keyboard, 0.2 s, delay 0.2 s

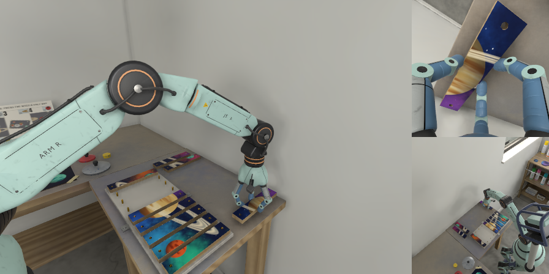R 147 452 546, 1 100 -1, -68 1 73, 45, tips 0 -35 147, 23 16 145, -23 16 145. Base. Camera 485, 0 37 93, 100 1 0

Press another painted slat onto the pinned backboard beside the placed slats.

> a49 r8 w6 e1 x16
